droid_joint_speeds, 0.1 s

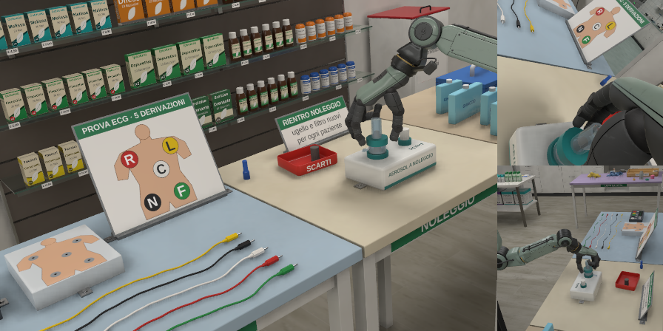R joints -18 1 108 18 -77 -29, 508 221 971, 0 0 -100, 67 74 0, 57, tips 19 18 148, 31 94 150, 8 94 150, -14 49 79. Torso joints 816. Base. Camera -395 1202 1452, 77 -51 -37, -59 -80 -12

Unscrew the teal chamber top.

[-0.34, -0.12, 0.12, -0.88, 0.16, 1.48, 0.51, 0.000, 0.000, 0.000, 0.000, 0.000, 0.000, 0.000, 0.000, 0.000, 0.000, 0.000, 0.000, 0.000, 0.000, 0.000, 0.00]
